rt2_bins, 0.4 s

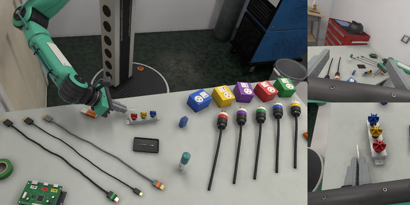R 422 -517 34, 45 63 -63, 83 -55 5, 3. L 603 71 464, 25 -97 -7, -95 -26 17, 110. Camera 823 -943 745, -36 56 -75, 76 64 11

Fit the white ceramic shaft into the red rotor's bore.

0 129 128 142 78 131 159 254 128 128 128 128 128 128 0
